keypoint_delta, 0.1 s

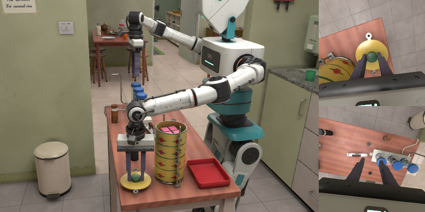R -105 386 1465, 0 100 0, -27 0 96, 50. L -68 650 965, 0 100 0, -100 0 -7, 36. Base. Camera 682, 1 36 93, 100 -3 0

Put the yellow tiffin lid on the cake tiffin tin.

R500500500 L500457500506500500494500500 B500500500
